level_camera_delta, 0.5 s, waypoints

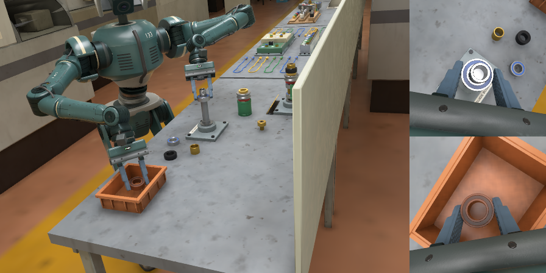R -268 585 949, 19 89 -42, -90 -1 -43, 46. L -59 467 1321, 4 79 -62, -100 1 -6, 46. Base. Camera 617, -5 43 90, 99 11 0

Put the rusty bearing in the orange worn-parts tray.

R500508500500500500517 L501566501500500500490 B500500500
